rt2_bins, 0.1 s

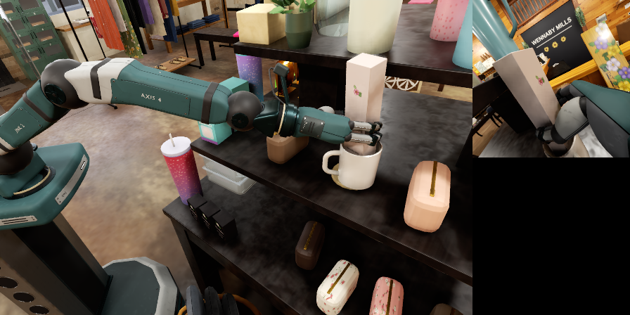R 918 -155 166, 85 41 -32, 44 -90 -1, 44, tips 15 17 124, 21 75 125, 4 76 125. Camera 687 -625 474, -4 80 -60, 99 -5 -13

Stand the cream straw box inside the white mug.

0 128 128 127 127 129 129 177 128 128 128 128 128 128 128 128 128
